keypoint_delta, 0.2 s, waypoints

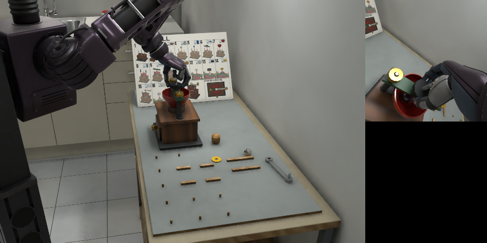R -22 445 1126, 0 100 0, 100 0 4, 36, tips 13 13 105, 20 63 105, 4 61 106, -8 35 48, -18 34 44. Base. Camera 656, 0 46 89, 100 0 0

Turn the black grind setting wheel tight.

R500500503501499471496500527t500497500i500504500m500504500r500499500l500500500 B500500500
